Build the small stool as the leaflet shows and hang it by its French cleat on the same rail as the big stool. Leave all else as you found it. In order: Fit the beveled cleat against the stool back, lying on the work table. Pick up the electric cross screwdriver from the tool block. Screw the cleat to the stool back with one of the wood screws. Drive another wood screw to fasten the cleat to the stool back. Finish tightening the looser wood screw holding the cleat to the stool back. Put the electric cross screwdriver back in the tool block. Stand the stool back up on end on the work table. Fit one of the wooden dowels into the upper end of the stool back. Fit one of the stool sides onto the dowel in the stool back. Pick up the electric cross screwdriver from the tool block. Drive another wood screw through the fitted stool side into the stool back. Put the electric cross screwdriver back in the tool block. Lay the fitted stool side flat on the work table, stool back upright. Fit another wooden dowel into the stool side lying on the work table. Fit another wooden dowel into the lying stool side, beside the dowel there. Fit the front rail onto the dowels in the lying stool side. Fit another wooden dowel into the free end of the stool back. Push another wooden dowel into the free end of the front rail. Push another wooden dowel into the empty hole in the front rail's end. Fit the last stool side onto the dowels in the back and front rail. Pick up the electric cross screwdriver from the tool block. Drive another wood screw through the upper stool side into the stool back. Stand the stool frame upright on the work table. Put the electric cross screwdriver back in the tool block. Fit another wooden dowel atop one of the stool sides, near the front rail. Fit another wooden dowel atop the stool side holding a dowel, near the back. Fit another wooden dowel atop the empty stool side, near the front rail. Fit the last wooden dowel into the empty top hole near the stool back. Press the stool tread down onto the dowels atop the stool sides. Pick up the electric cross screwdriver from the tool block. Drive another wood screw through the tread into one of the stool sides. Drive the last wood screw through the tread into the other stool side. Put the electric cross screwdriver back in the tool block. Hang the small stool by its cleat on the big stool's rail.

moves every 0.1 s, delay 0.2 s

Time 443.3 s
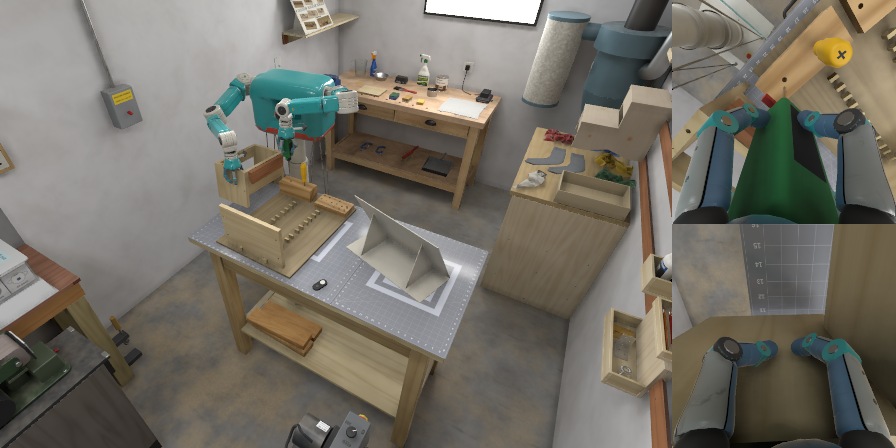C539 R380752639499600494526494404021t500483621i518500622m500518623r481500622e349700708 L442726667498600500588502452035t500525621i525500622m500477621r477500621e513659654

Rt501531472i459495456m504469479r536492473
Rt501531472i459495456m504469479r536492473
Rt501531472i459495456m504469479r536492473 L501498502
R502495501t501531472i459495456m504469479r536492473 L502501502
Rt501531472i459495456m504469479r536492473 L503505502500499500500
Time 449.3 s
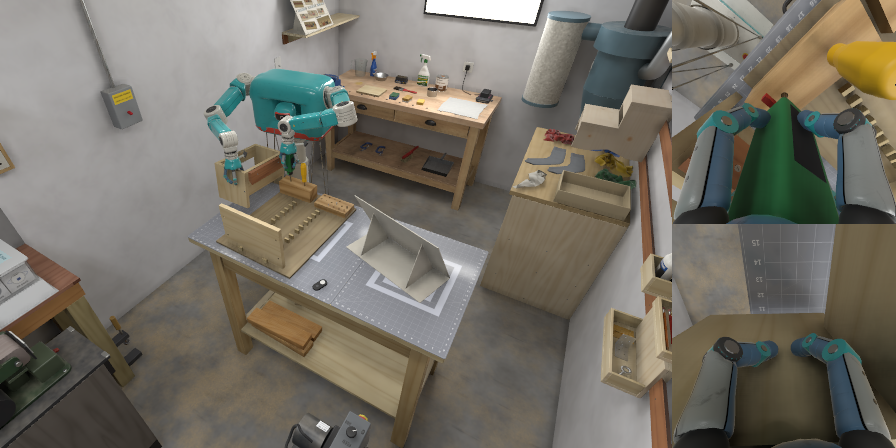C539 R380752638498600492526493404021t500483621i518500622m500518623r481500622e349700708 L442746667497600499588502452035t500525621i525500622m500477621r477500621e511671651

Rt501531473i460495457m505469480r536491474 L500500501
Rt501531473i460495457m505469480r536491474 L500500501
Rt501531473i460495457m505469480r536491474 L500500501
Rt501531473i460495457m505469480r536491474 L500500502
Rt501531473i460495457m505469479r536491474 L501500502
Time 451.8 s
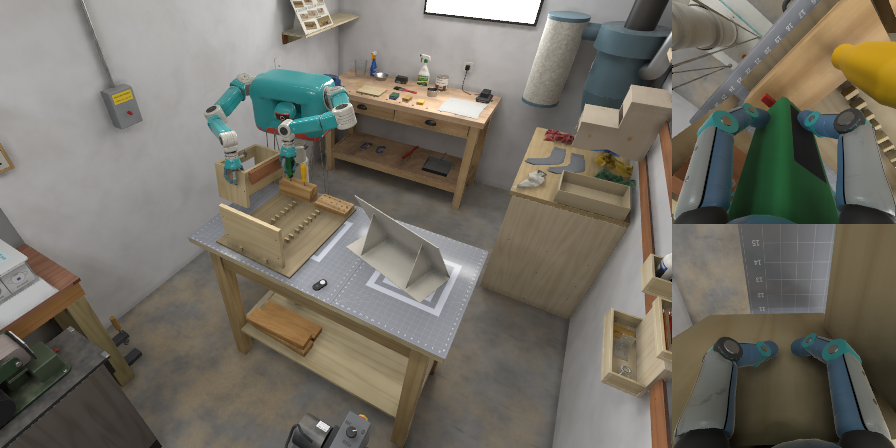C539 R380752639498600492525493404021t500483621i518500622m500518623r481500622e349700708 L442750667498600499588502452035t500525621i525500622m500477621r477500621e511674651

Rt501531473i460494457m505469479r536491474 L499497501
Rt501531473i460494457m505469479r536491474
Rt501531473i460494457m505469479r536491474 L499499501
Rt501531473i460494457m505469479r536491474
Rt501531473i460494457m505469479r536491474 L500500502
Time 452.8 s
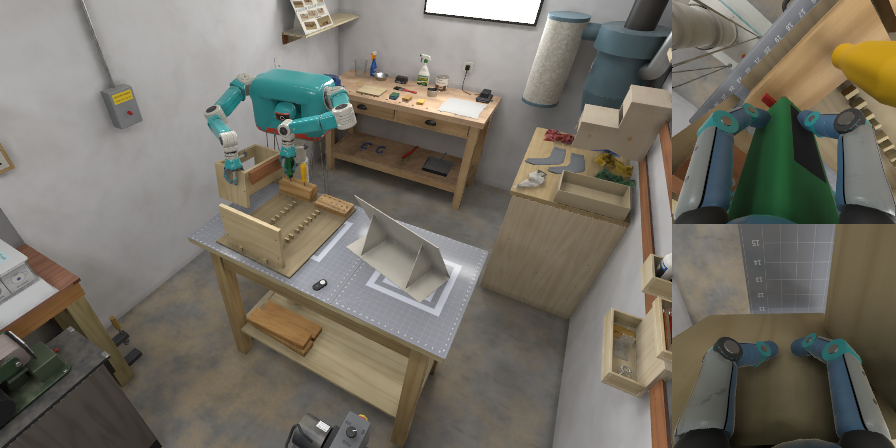C539 R380752639498600492525493404021t500483621i518500622m500518623r481500622e349700708 L442750667498600499588502452035t500525621i525500622m500477621r477500621e510674651

Rt501531473i460494457m505469479r535491474 L502497502
Rt501531473i460494457m505469479r535491474 L502499502
Rt501531473i460494457m505469479r535491474 L501500502
Rt501531473i460494457m505469479r535491474 L501501502
Rt501531473i460494457m505469479r535491474 L501501501
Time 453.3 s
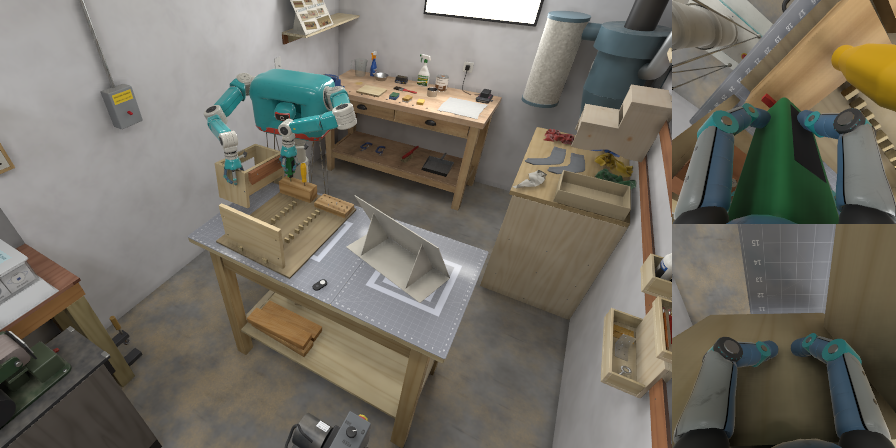C539 R380752638499600492525493404021t500483621i518500622m500518623r481500622e349700708 L443750667497600499588502452035t500525621i525500622m500477621r477500621e511674651

Rt501531473i460494457m505469479r535491474
Rt501531473i460494457m505469479r535491474 L502499500
Rt501531473i460494457m505469479r535491474 L502499499
Rt501531473i460494457m505469479r535491474
Rt501531473i460494457m505469479r535491474 L499497500
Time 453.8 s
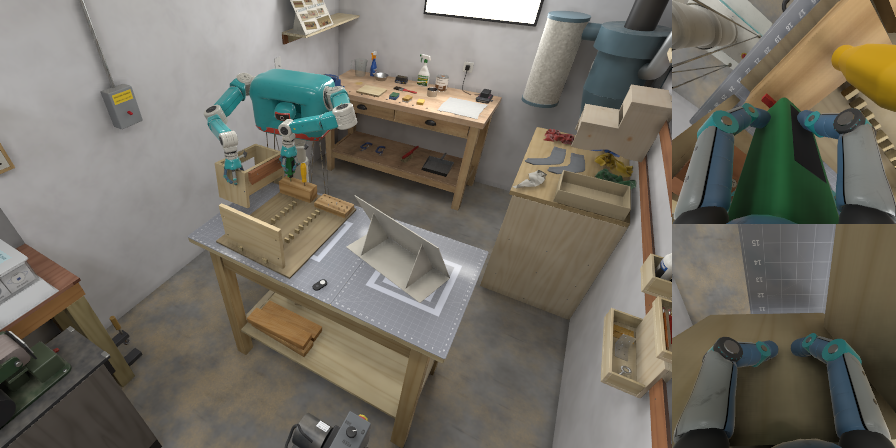C539 R380752639499600492525493404021t500483621i518500622m500518623r481500622e349700708 L443750667497600499588502452035t500525621i525500622m500477621r477500621e511674651

Rt501531473i460494457m505469479r535491474 L499498500
Rt501531473i460494457m505469479r535491474 L499497500
Rt501531473i460494457m505469479r535491474 L498496500
Rt501531473i460494457m505469479r535491474 L498497501
Rt501531473i460494457m505469479r535491474 L499499502
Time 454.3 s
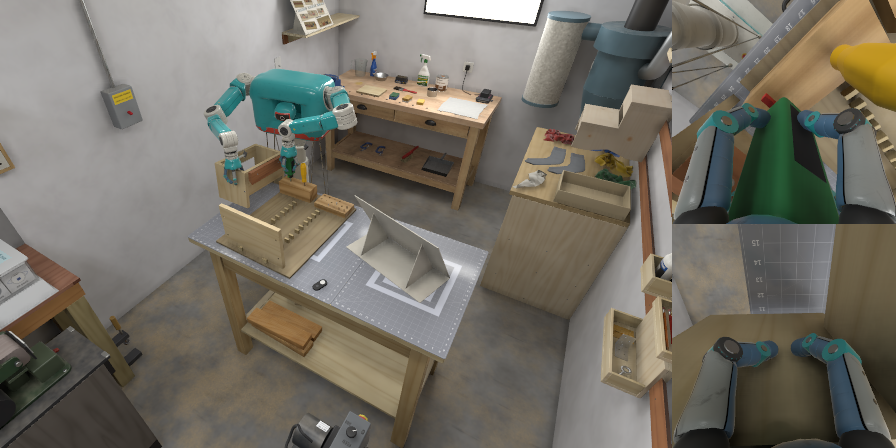C539 R380752639499600492525493404021t500483621i518500622m500518623r481500622e349700708 L443750667497600500588502452035t500525621i525500622m500477621r477500621e511674651

Rt501531473i460494457m505469479r535491474 L500501502
Rt501531473i460494457m505469479r535491474 L500501501
Rt501531473i460494457m505469479r535491474 L500501502
Rt501531473i460494457m505469479r535491474
Rt501531473i460494457m505469479r535491474 L500499503
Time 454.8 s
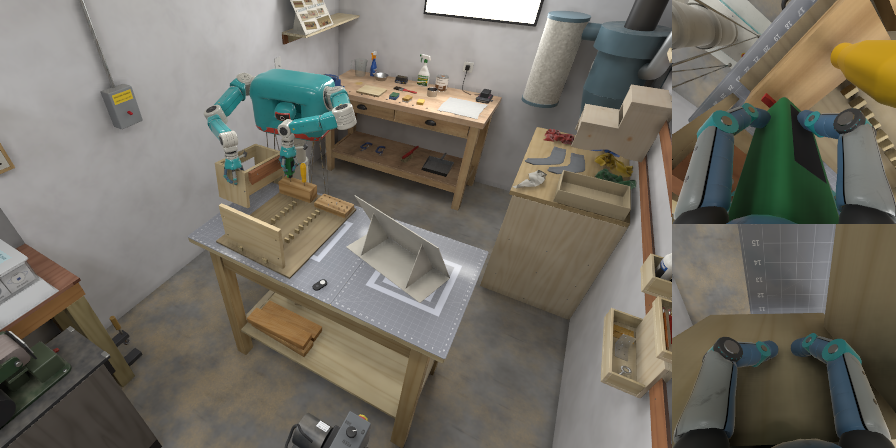C539 R380752639498600492525493404021t500483621i518500622m500518623r481500622e349700708 L442750666497600499588502452035t500525621i525500622m500477621r477500621e510674651

Rt501531473i460494457m505469479r535491474 L500499504
Rt501531473i460494457m505469479r535491474
Rt501531473i460494457m505469479r535491474 L500498505
Rt501531473i460494457m505469479r535491474
Rt501531473i460494457m505469479r535491474 L500497504
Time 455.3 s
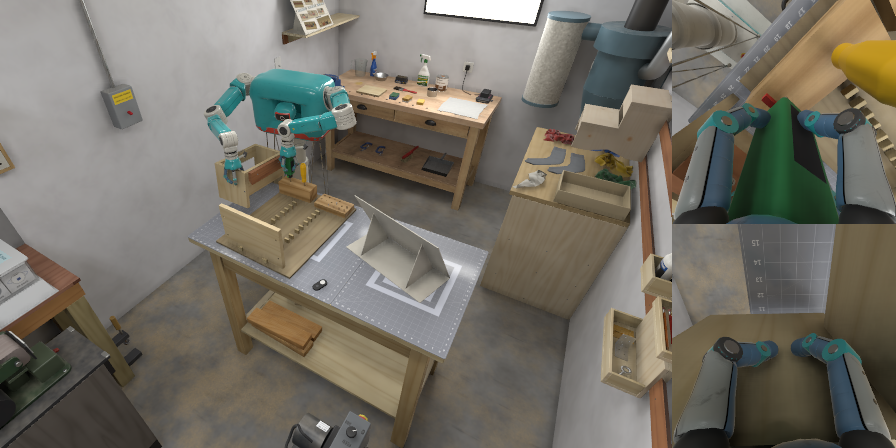C539 R380752638499600492526493404021t500483621i518500622m500518623r481500622e349700708 L442750667498600499588502452035t500525621i525500622m500477621r477500621e510674651

Rt501531473i460494457m505469479r535491474 L501497505
Rt501531473i460494457m505469479r535491474 L501498505
Rt501531473i460494457m505469479r535491474 L501499504
Rt501531473i460494457m505469479r535491474 L501500503
Rt501531473i460494457m505469479r535491474 L501501503
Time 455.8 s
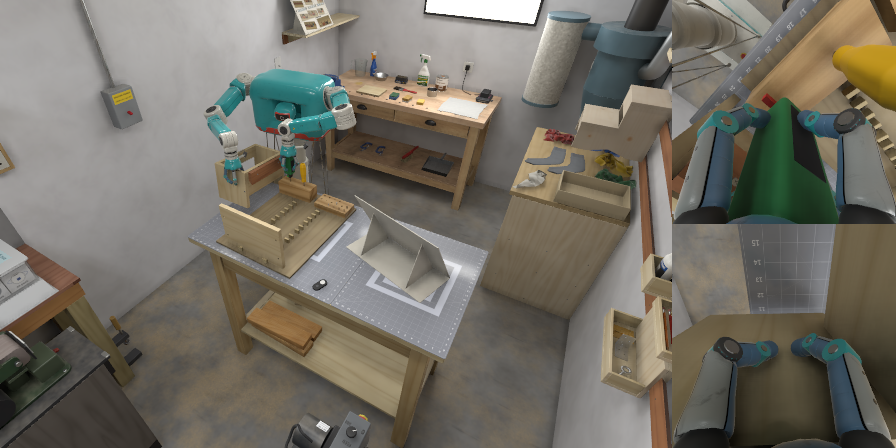C539 R380752638499600492526493404021t500483621i518500622m500518623r481500622e349700708 L442750668497600498588502452035t500525621i525500622m500477621r477500621e510674651

Rt501531473i460494457m505469479r535491474 L501501502
Rt501531473i460494457m505469479r535491474
Rt501531473i460494457m505469479r535491474 L502499502
Rt501531473i460494457m505469479r535491474 L503499502
Rt501531473i460494457m505469479r535491474 L503499502
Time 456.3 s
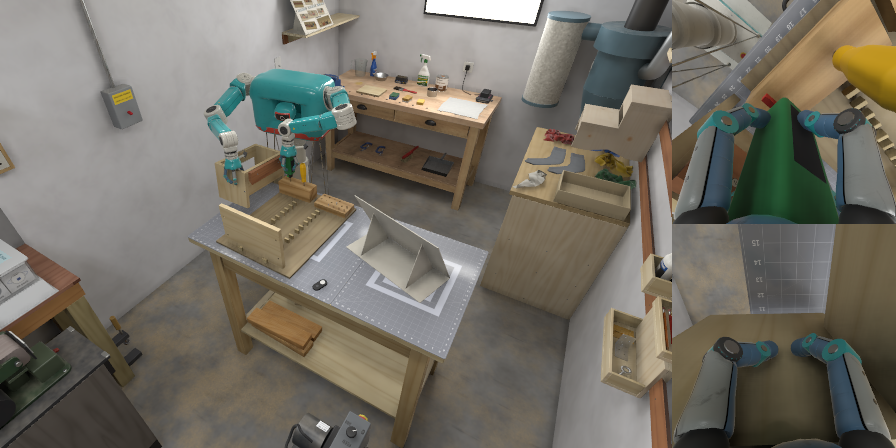C539 R380752639499600492525493404021t500483621i518500622m500518623r481500622e349700708 L442750668497600498588502452035t500525621i525500622m500477621r477500621e510674651

Rt501531473i460494457m505469479r535491474 L504498502
Rt501531473i460494457m505469479r535491474 Lt500470481
Rt501531473i460494457m505469479r535491474 L504497501
Rt501531473i460494457m506469479r535491474 L503497500
Rt501531473i460494457m506469479r535491474
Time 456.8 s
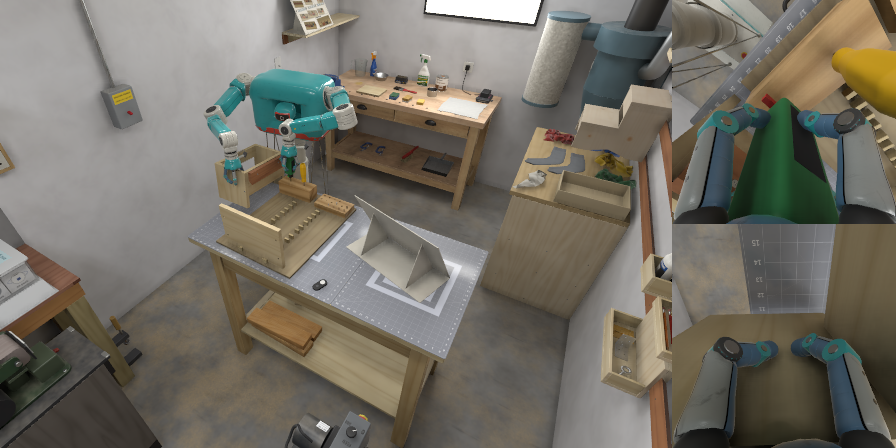C539 R380752638499600492525493404021t500483621i518500622m500518623r481500622e349700708 L443750667496600499588503452035t500525621i525500622m500476621r477500621e512674651

Rt501531473i460494457m506469479r535491474 L501499500
Rt501531473i460494457m506469479r535491474 L501501500
Rt501531474i460494457m506469479r535491474
Rt501531474i460494457m506469479r535491474 L501501500
Rt501531473i460494457m506469479r535491474
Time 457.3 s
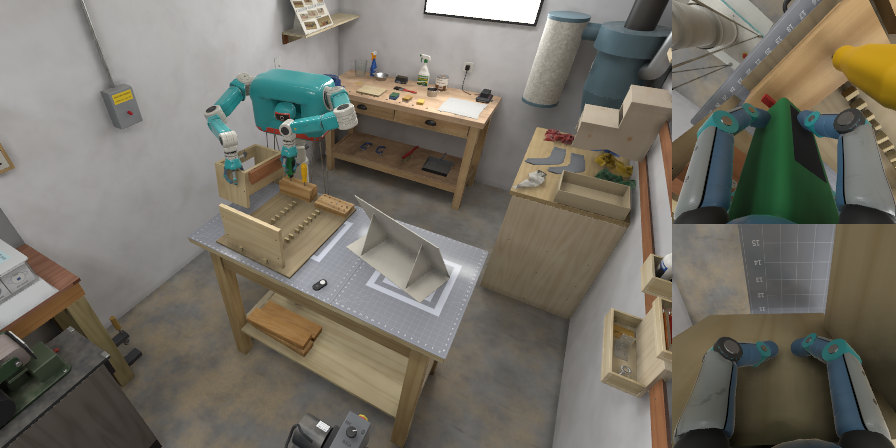C539 R380752639499600492525493404021t500483621i518500622m500518623r481500622e349700708 L443750667496600499588503452035t500525621i525500622m500476621r477500621e512674651

Rt501531473i460494457m506469479r535491474 L501499498
Rt501531473i460494457m506469479r535491474
Rt501531474i460494457m506469479r535491474
Rt501531473i460494457m506469479r535491474 L501498498
Rt501531473i460494457m506469479r535491474 L500498499
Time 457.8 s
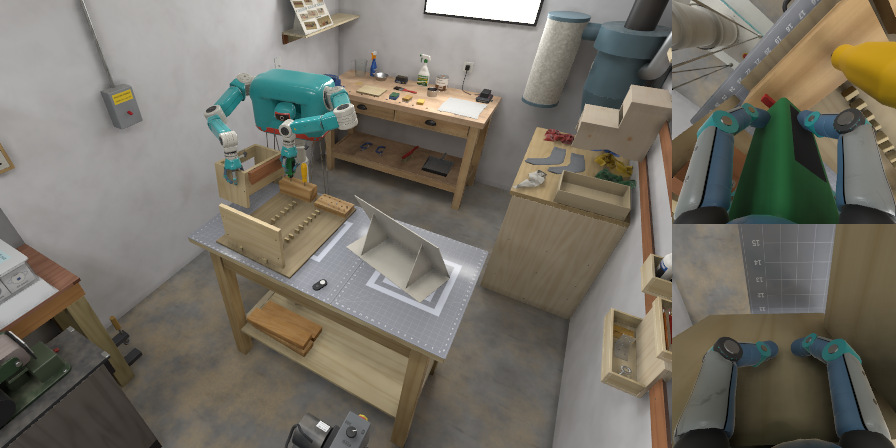C539 R380752639499600492525493404021t500483621i518500622m500518623r481500622e349700708 L443750667497600500588503452035t500525621i525500622m500476621r477500621e512674651

Rt501531474i460494457m506469479r535491474 L500499501
Rt501531473i460494457m506469479r535491474 L500500502
Rt501531473i460494457m506469479r535491474
Rt501531473i460494457m506469479r535491474 L501501501
Rt501531474i460494457m506469479r535491474
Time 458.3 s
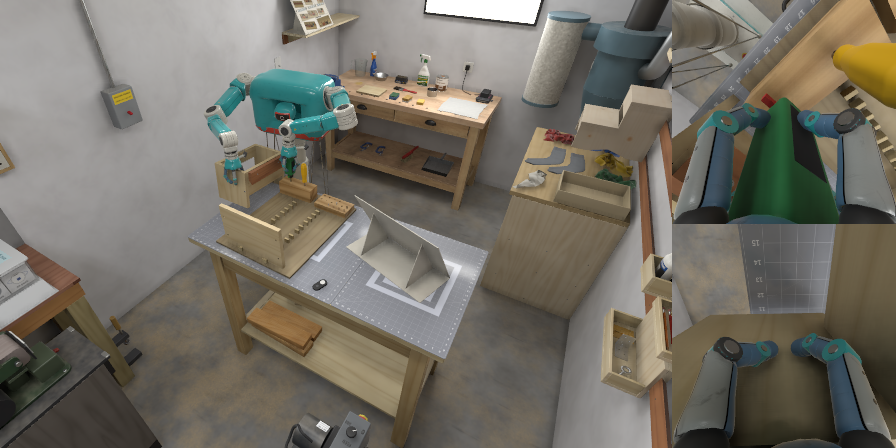C539 R380752639499600492526493404021t500483621i518500622m500518623r481500622e349700708 L443750667497600500588502452035t500525621i525500622m500477621r477500621e512674651

Rt501531474i460494457m506469479r535491474 L500499500
Rt501531473i460494457m506469479r535491474 L499499499
Rt501531473i460494457m506469479r535491474
Rt501531474i460494457m506469479r535491474 L498497500
Rt501531474i460494457m506469479r535491474 L498498501
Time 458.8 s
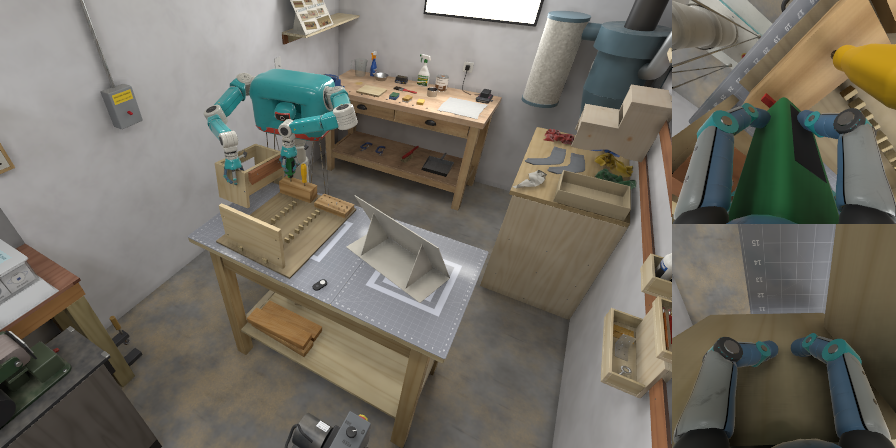C539 R380752639499600492525493404021t500483621i518500622m500518623r481500622e349700708 L443750666497600500588502452035t500525621i525500622m500477621r477500621e511674651

Rt501531474i460494457m506469479r535491474 L497497500
Rt501531473i460494457m506469479r535491474 L498496502
Rt501531473i460494457m506469479r535491474 L498497502
Rt501531474i460494457m506469479r535491474 L499499503
Rt501531474i460494457m506469479r535491474 L500501503
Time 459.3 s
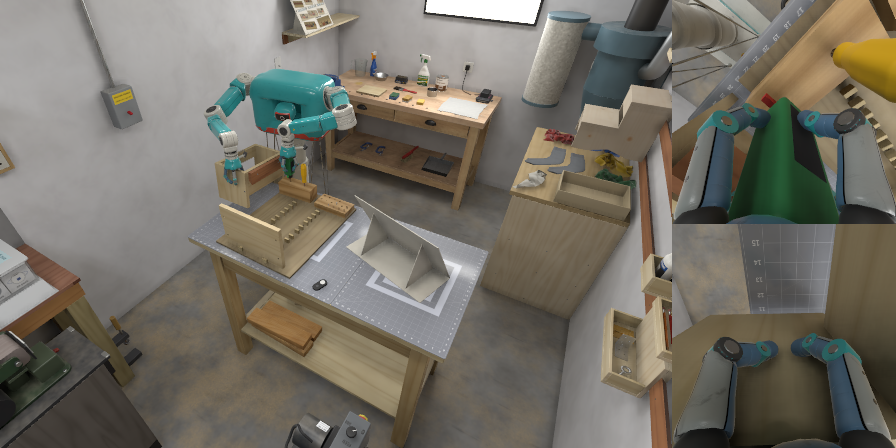C539 R380752638499600492526493404021t500483621i518500622m500518623r481500622e349700708 L442750666498600499588502452035t500525621i525500622m500477621r477500621e510674651

Rt501531474i460494457m506469479r535491474
Rt501531474i460494457m506469479r535491474
Rt501531474i460494457m506469479r535491474 L499500503
Rt501531474i460494457m506469479r535491474 L499499504
Rt501531474i460494457m506469479r535491474
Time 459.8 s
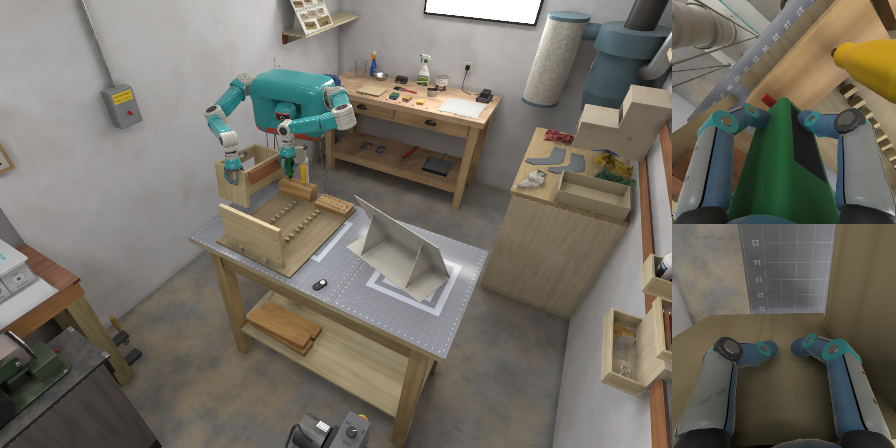C539 R380752639498600492526493404021t500483621i518500622m500518623r481500622e349700708 L442750666498600499588501452035t500525621i525500622m500477621r477500621e510674650

Rt501531474i460494457m506469479r535491474 L500498505
Rt501531474i460494457m506469479r535491474 L499497505
Rt501531474i460494457m506469479r535491474 L499498503
Rt501531474i460494457m506469479r535491474 L500499502
Rt501531474i460494457m506469479r535491474 L500500501
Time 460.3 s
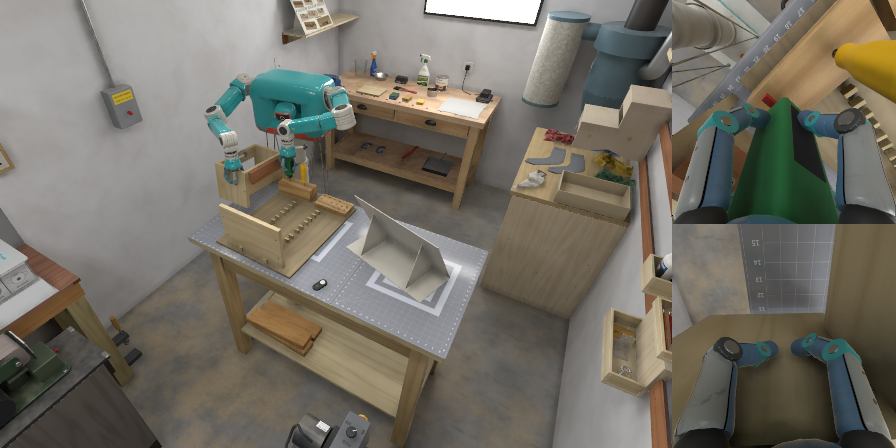C539 R380752638499600492526493404021t500483621i518500622m500518623r481500622e349700708 L442750667498600498588501452035t500525621i525500622m500477621r477500621e510674650

Rt501531474i460494457m506469479r535491474 L500501502
Rt501531474i460494457m506469479r535491474 L500501502
Rt501531474i460494457m506469479r535491474
Rt501531474i460494457m506469479r535491474 L501499505
Rt501531474i460494457m506469479r535491474
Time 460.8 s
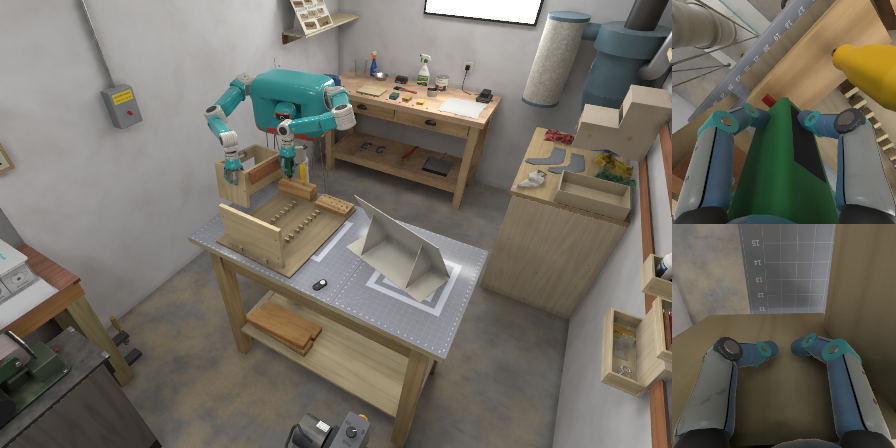C539 R380752639498600492525493404021t500483621i518500622m500518623r481500622e349700708 L442750667498600499588501452035t500525621i525500622m500477621r477500621e510674650

Rt501531474i460494457m506469479r535491474 L500499504
Rt501531474i460494457m506469479r535491474 L501498505
Rt501531474i460494457m506469479r535491474 L501498506
Rt501531474i460494457m506469479r535491474 L501497505
Rt501531474i460494457m506469479r535491474 L502497504
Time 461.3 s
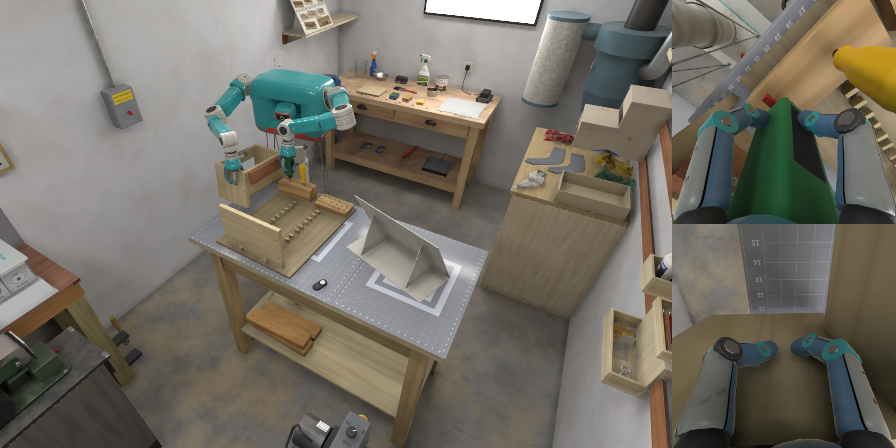C539 R380752638499600492526493404021t500483621i518500622m500518623r481500622e349700708 L442750667497600498588501452035t500525621i525500622m500477621r477500621e510674650

Rt501531474i460494457m506469479r535491474 L502498504
Rt501531474i460494457m506469479r535491474 L502500503
Rt501531474i460494457m506469479r535491474 L501501503
Rt501531474i460494457m506469479r535491474 L501501503
Rt501531474i460494457m506469479r535491474 L502501502
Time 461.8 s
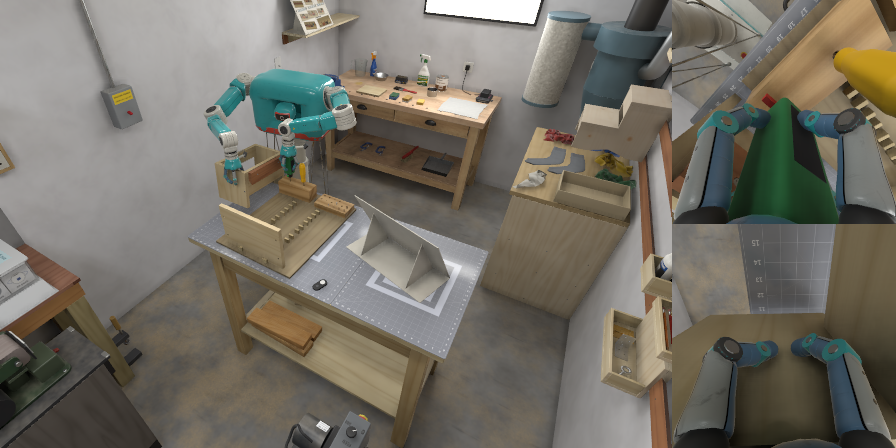C539 R380752638499600492526493404021t500483621i518500622m500518623r481500622e349700708 L442750668497600498588502452035t500525621i525500622m500477621r476500621e510674650

Rt501531474i460494457m506469479r535491474 L503500502
Rt501531474i460494457m506469479r535491474 L504499502
Rt501531474i460494457m506469479r535491474
Rt501531474i460494457m506469479r535491474 L504498502
Rt501531474i460494457m506469479r535491474 L505498502
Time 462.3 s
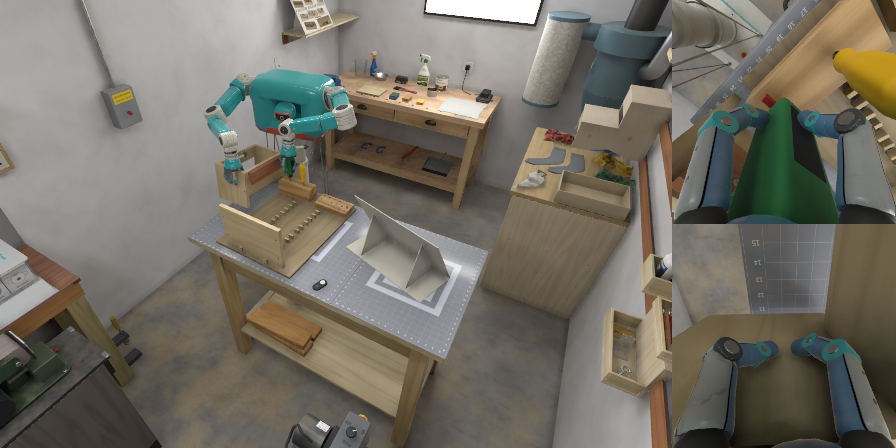C539 R380752638499600492525493404021t500483621i518500622m500518623r481500622e349700708 L442750668496600498588502452035t500525621i525500622m500477621r476500621e511674651

Rt501531474i460494457m506469479r535491474
Rt501531474i460494457m506469479r535491474 L504497501
Rt501531474i460494457m506469479r535491474
Rt501531474i460494457m506469479r535491474 L503499500
Rt501531474i460494457m506469479r535491474 L502501500
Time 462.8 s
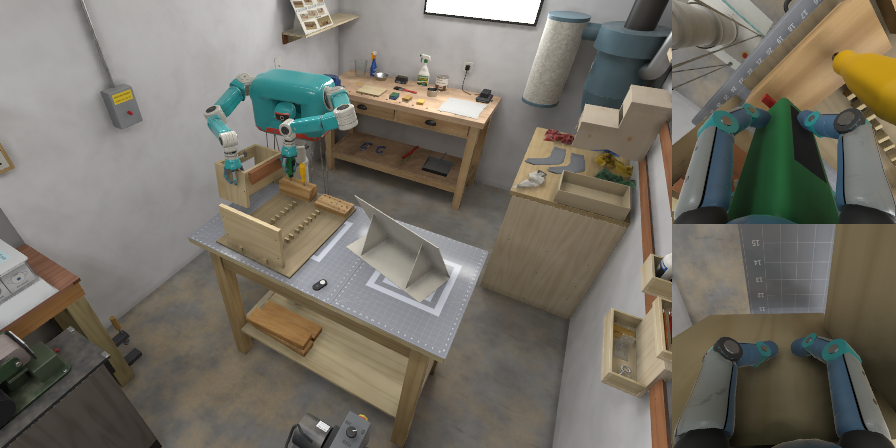C539 R380752638499600492525493404021t500483621i518500622m500518623r481500622e349700708 L443750668496600499588503452035t500525621i525500622m500477621r477500621e512674651

Rt501531474i460494457m506469479r535491474 L502502500
Rt501531474i460494457m506469479r535491474
Rt501531474i460494457m506469479r535491474 L501501499
Rt501531474i460494457m506469479r535491474 L502499498
Rt501530474i460494457m506469479r535491474 L502499498
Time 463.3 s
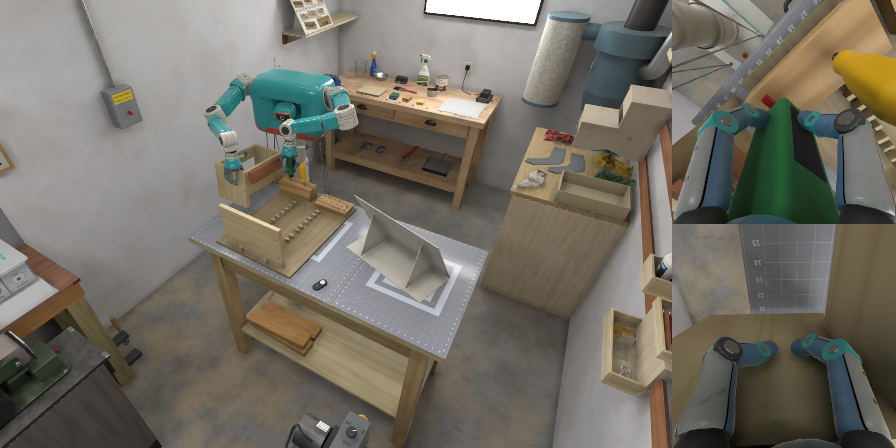C539 R380752639498600492525493404021t500483621i518500622m500518623r481500622e349700708 L443750668496600499588503452035t500525621i525500622m500477621r477500621e512675651

Rt501530474i460494457m506469479r535491474 L502499498
Rt501531474i460494457m506469479r535491474 L502498498
Rt501531474i460494457m506469479r535491474 L502498500
Rt501530474i460494457m506469479r535491474 L501499501
Rt501530474i460494457m506469479r535491474 L501500501
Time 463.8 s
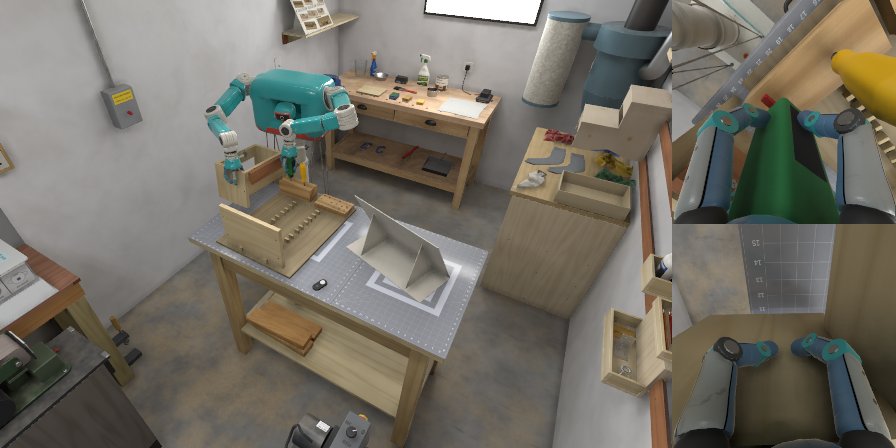C539 R380752639499600492525493404021t500483621i518500622m500518623r481500622e349700708 L443750667496600500588503452035t500525621i525500622m500476621r477500621e513675651

Rt501530474i460494457m506469479r535491474 L501501501
Rt501531474i460494457m506469479r535491474
Rt501530474i460494457m506469479r535491474 L501500499
Rt501530474i460494457m506469479r535491474 L501499498
Rt501530474i460494457m506469479r535491474 L502499498
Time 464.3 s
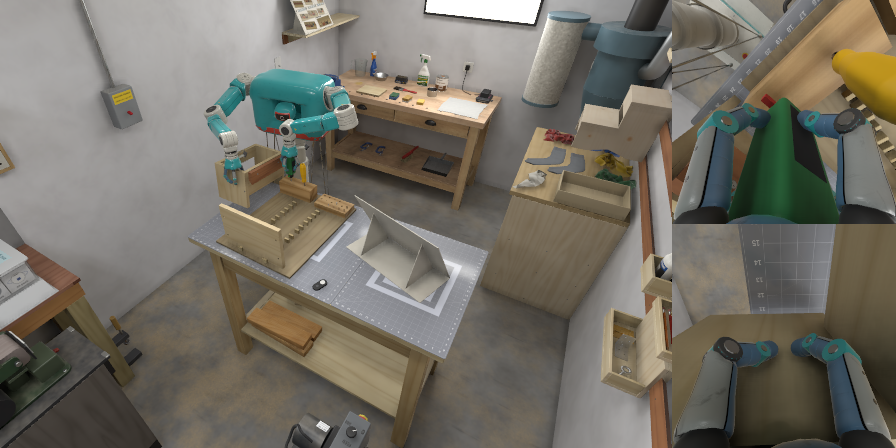C539 R380752639499600492525493404021t500483621i518500622m500518623r481500622e349700708 L443750667497600500588503452035t500525621i525500622m500477621r477500621e512675651

Rt501530474i460494457m506469479r535491474 L501498497
Rt501530474i460494457m506469479r535491474 L501498498
Rt501530474i460494457m506469479r535491474 L500499501
Rt501530474i460494457m506469479r535491474
Rt501530474i460494457m506469479r535491474 L500500502
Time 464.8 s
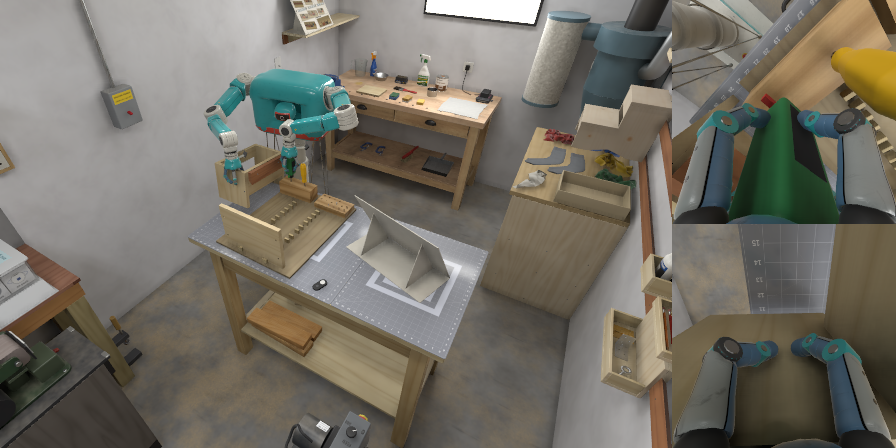C539 R380752639499600492525493404021t500483621i518500622m500518623r481500622e349700708 L443750666497600500588503452035t500525621i525500622m500477621r477500621e513675651

Rt501530474i460494457m506469479r535491474
Rt501530474i460494457m506469479r535491474 L501500501
Rt501530474i460494457m506469479r535491474 L500499499
Rt501530474i460494457m506469479r535491474 L499499498
Rt501530474i460494457m506469479r535491474
